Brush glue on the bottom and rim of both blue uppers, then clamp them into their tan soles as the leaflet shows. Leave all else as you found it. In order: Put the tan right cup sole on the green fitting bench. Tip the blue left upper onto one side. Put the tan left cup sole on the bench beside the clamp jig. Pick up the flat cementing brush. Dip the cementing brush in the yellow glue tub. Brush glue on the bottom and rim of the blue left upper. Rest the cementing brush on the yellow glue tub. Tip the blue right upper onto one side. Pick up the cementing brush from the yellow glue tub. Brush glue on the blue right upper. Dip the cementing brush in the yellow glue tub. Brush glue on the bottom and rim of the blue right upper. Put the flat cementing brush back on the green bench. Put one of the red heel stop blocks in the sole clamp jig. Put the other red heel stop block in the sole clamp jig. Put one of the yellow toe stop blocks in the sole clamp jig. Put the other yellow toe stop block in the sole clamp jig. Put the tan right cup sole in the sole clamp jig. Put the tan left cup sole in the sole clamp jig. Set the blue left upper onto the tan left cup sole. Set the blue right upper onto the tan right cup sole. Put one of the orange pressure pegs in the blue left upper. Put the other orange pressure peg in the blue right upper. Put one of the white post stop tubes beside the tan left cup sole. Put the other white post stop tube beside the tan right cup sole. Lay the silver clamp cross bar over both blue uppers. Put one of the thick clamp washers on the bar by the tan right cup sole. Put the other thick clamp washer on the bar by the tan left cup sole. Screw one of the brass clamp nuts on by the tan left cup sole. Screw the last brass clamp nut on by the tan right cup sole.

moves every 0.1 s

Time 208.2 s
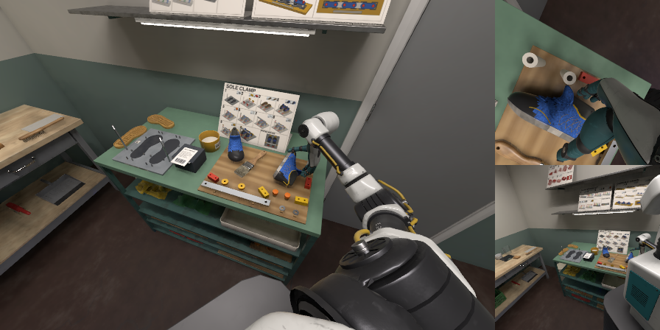C546 R552641394442573536562568461096t515489623i521603625m504605625r487605621l472604602e579602307 E470545

R499509499
R498518499501500501500
R497521500
R497519501501500501500
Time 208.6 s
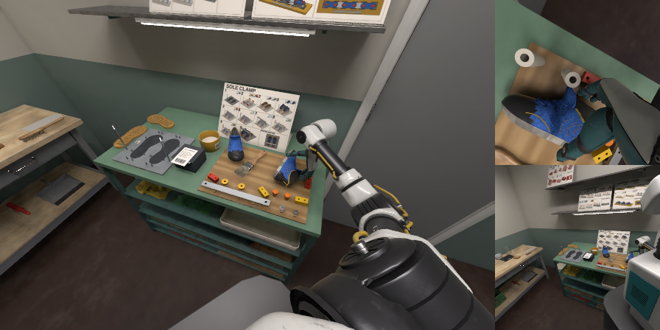C546 R552649394441572536561569462096t515489623i521603625m504605625r487605621l472604602e578605306 E470545

R495515502502500502500
R493511502502500502500
R491505503501500502500
R490500505501500502500
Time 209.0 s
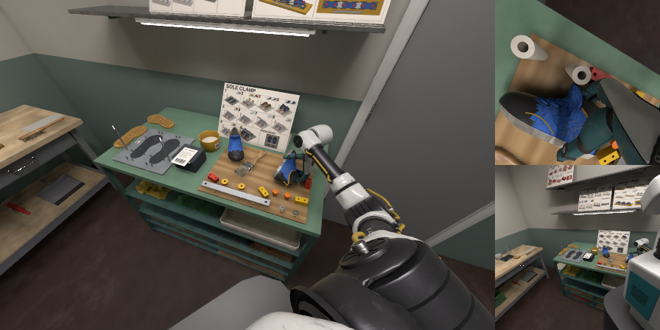C546 R549653396439570537559572463096t515489623i521604625m504605625r487605621l472604602e574608306 E470545

R489498506
R488499505501500501500
R489497505
R491496504501500501500
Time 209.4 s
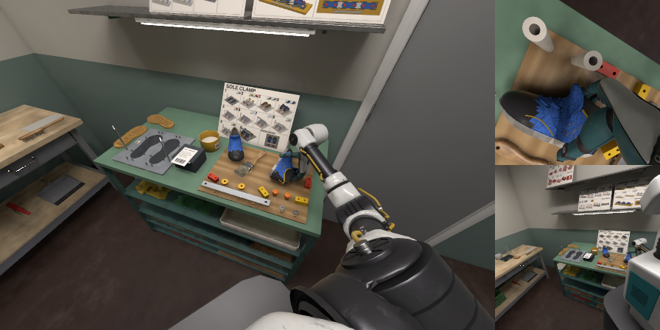C546 R545652398438568538558573464096t515489623i521604625m504605625r487605621l472604602e569609308 E470545

R492492504
R494491502501500501500
R494489502
R495489502501500501500
